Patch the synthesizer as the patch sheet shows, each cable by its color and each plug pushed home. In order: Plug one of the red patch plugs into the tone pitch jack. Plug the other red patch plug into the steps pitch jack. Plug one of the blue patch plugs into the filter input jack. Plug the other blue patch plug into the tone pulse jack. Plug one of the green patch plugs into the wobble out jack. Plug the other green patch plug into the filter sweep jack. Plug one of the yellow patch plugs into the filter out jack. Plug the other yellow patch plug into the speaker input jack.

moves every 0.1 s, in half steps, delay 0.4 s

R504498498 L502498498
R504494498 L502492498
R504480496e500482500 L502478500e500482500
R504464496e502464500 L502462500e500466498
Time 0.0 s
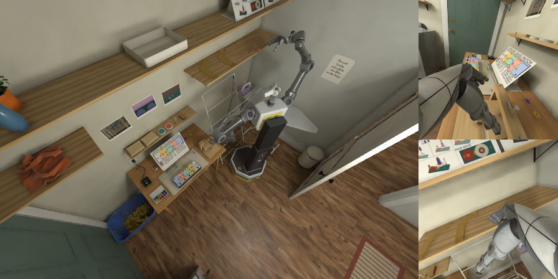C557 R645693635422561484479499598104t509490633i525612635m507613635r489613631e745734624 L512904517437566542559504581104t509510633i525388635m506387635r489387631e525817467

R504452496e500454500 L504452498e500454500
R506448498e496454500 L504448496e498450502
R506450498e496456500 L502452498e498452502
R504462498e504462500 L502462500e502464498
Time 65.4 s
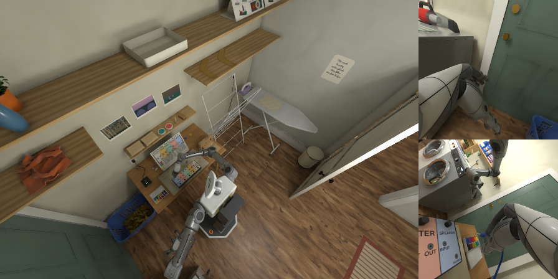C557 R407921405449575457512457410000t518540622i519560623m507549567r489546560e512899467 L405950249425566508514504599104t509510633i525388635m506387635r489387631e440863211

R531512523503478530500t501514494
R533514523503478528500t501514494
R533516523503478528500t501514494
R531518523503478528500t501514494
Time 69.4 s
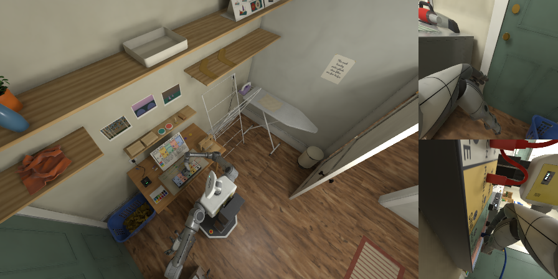C557 R425943417438544435571497430000t518541622i519560624m507549568r489546560e522913462 L405950249425566508514504599104t509510633i525388635m506387635r489387631e440863211

R504512502t503526486
R504506502t503526486
R504498502t502520490i504481488
Rt501507498i501493497
R504496502t500499500i500501500
R508484506
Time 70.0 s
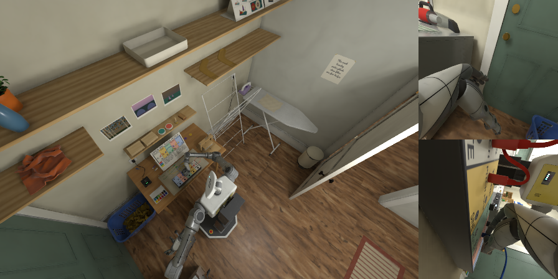C557 R425943417438545435571497430000t518541622i519559624m507549567r489546560e522914462 L405950249425566508514504599104t509510633i525388635m506387635r489387631e440863211

R510470508t500500499i500499500
R515446515i500499500e513474525
R523426519t500498500i500502500m500499504r500499503
R531414521500504502500t499494500i499507500m500498507r500499506
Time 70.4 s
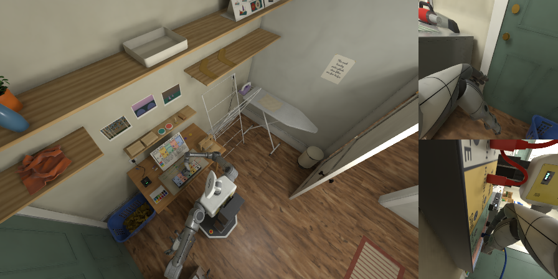C557 R426943417438545435571497430000t518540623i519560624m507549567r489546560e522914462 L405950249425566508514504599104t509510633i525388635m506387635r489387631e440863211

R539410522498506502500t499491500i499510500m499499509r500499506
R549410520498506504500t498490500i498511500m499499508r500499506e553470532
R559416519498508504500t498489500i498511500r500499505e563472531
R575436519496508504500t498489500i498510500m500500502r500499504e581480523
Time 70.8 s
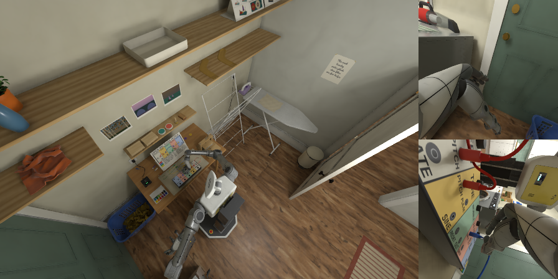C557 R429930421438545436571497429000t518539622i519561624m507548569r489546562e528907468 L405950249425566508514504599104t509510633i525388635m506387635r489387631e440863211

R591456522496508506500t498489501i499510500m500500502e599488516
R601474524496508506500t498489505i499510504e612492509
R603488524496508504500t498490506i500509506e614494499
R603496526496508504500t498492505e616488493
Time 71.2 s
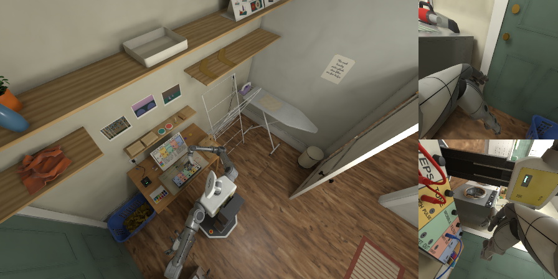C557 R438914425433544440567499425015t516529622i517573624m506547578r489544569e538903474 L405950249425566508514504599104t509510633i525388635m506387635r489387631e439863211

R603500526496508506500t499498502i500502502r500500501
R603500524496508504500t500501500
R605500524498508504500
R601502524498506504500
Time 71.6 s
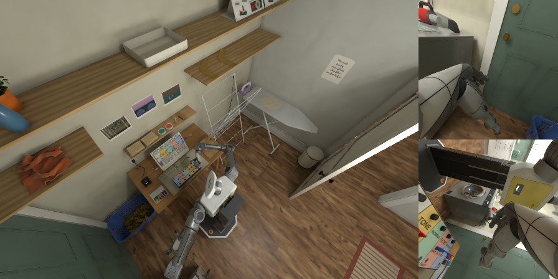C557 R461907430427540445560499420038t513513627i516588629m506547580r489544571e568899476 L405950249425566508514504599104t509510633i525388635m506387635r489387631e440863211

R595502522498506504500t500499500e592496456
R581500519498506502500e570524449
R563500515e550524458
R536502508498500500500
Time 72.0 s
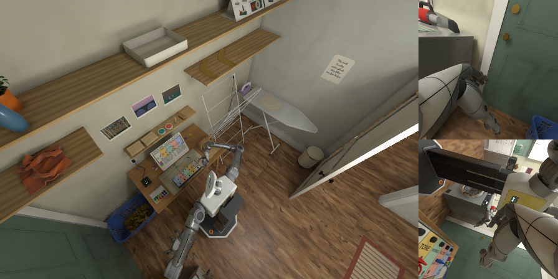C557 R483907436422537449554500416038t513514628i516589630m506547580r489544572e593894470 L405950249425566508514504599104t509510633i525388635m506387635r489387631e439863211

hold
hold
hold
hold
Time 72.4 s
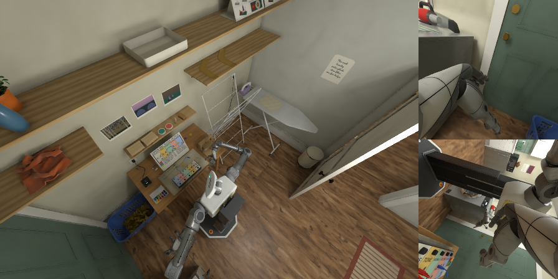C557 R498907440420536452551500414039t513513628i516589630m506547580r489544572e605897461 L405950249425566508514504599104t509510633i525388635m506387635r489387631e440863211

hold
hold
hold
hold
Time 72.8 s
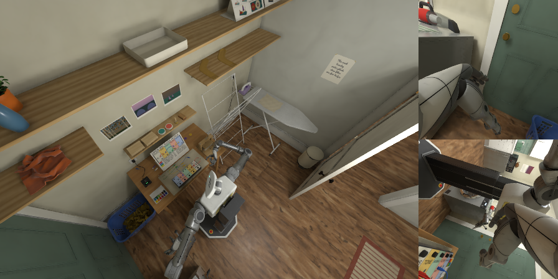C557 R499907440420535452552500414039t513513628i516589630m506547580r489544572e605897461 L405950249425566508514504599104t509510633i525388635m506387635r489387631e439863211

B504498500
R502500498 B514493500
R500502502 B525489500
B529487500
B522490500
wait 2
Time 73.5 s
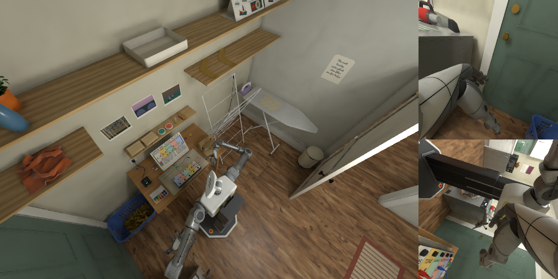C557 R498906442420536452552500414039t513513628i516589630m506547580r489544572e604897464 L404950251425566508514504599104t509510633i525388635m506387635r489387631e439863214

hold
hold
hold
hold
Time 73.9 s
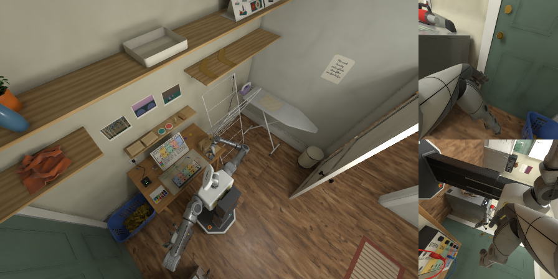C557 R494908453420535451552499414039t513513628i516589630m506547580r489544572e601897473 L400950262425566507514505599104t509510633i525388635m506387635r489387631e435863222

hold
hold
hold
hold
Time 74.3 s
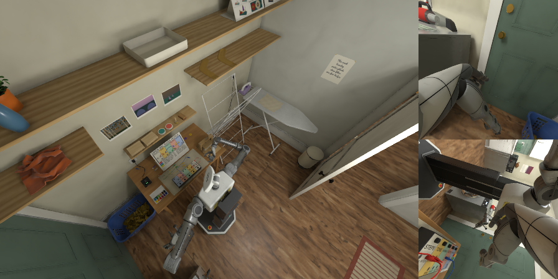C557 R494907452420535452552500414039t513513628i516589630m506547580r489544572e600897473 L400950260425566508514504599104t509510633i525388635m506387635r489387631e435863222

hold
Li498500500m499513500r500505501
Li495500500m499542489r499529498
Li493500500m499560463r499563474
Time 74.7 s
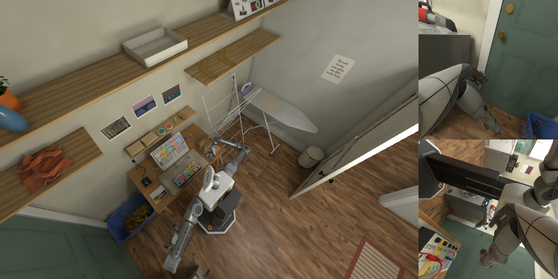C557 R494907452420535452552500414039t513513628i516589630m506547580r489544572e600897473 L400950260425566508514504599104t509510633i525388635m506387635r489387631e435863222

Li494500500m501548448r501561447
Lm501522459r505533448
Lm501505482r502506469
Lm500500495r499501491
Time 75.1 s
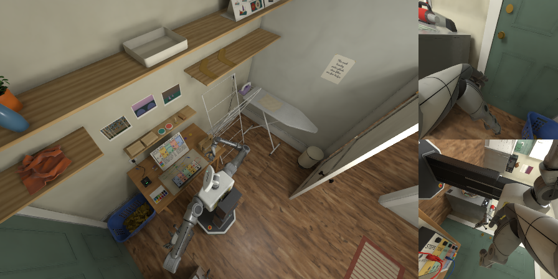C557 R494907452420535452552500414039t513513628i516589630m506547580r489544572e600897473 L400950260425566507514504599091t509510633i521388635m506418630r487407631e435863222

Lm500500498r500501495
hold
hold
L472504509504492500500t501496501i500507501
